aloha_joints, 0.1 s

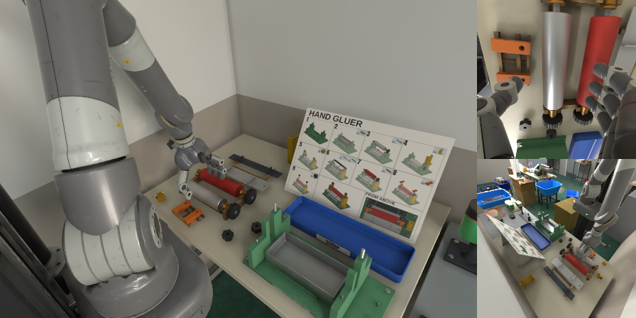R joints -60 24 -17 128 -2 26 29, 396 294 947, 15 2 -99, 98 9 15, 104, tips 0 -65 176, 30 63 178, 0 63 178, -30 62 178. Torso joints 816. Base. Camera 21 -365 1518, 53 64 -55, 72 -68 -10
[-1.051, 0.413, -0.305, 2.232, -0.043, 0.458, 0.507, 0.68, 0.000, -0.065, 0.176, 0.030, 0.063, 0.178, 0.000, 0.063, 0.178, -0.030, 0.062, 0.178, 0.816, 0.000, 0.000, 0.000]

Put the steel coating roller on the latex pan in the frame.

[-1.049, 0.415, -0.303, 2.233, -0.041, 0.455, 0.506, 0.61, 0.000, -0.055, 0.176, 0.030, 0.056, 0.178, 0.000, 0.055, 0.178, -0.030, 0.054, 0.178, 0.816, 0.000, 0.000, 0.000]
